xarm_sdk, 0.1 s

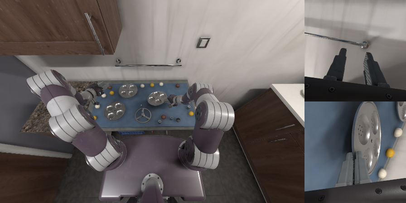R 520 -125 948, 42 54 -73, 43 59 68, 6. L 541 363 1149, 88 -33 -33, 34 94 -1, 36. Base. Head 0 57. Camera 13 1 1734, 54 0 -84, 0 -100 0
right.set_servo_cartesian([520.2, -124.5, 947.7, 136.9, 0.7, 143.3])
right.set_gripper_position(54)
left.set_servo_cartesian([540.8, 363.4, 1148.6, -177.5, 70.5, 162.2])
left.set_gripper_position(328)
base.move(0.0, 0.0, 0.0)
head.move(0.1, 57.4)

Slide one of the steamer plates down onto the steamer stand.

right.set_servo_cartesian([522.5, -121.3, 983.5, 136.7, 0.5, 143.5])
right.set_gripper_position(0)
left.set_servo_cartesian([540.9, 363.6, 1148.5, -177.5, 70.5, 162.2])
base.move(0.0, -0.1, 0.0)
head.move(0.3, 57.4)
